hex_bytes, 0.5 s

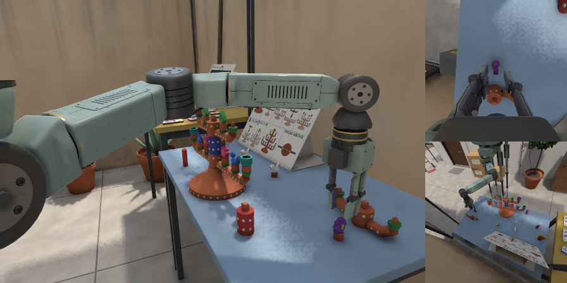R 268 319 528, -1 100 1, -59 -1 81, 32. Base. Camera 408, -1 29 96, 100 5 0

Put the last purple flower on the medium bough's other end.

81B80E9B18387D082ABC5800800800
